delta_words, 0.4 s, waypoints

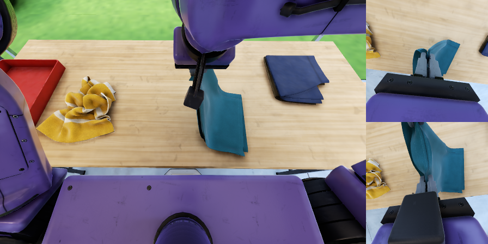R 34 240 257, 1 87 49, 100 0 -1, 9. L 35 222 393, 0 99 12, 100 1 -1, 9. Base. Head 0 64. Camera 543, 0 90 44, 100 0 0

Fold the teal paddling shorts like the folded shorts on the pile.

R left 1 up 15 close 4 L up 15 tipaway 0 close 4 B500500500 E500500
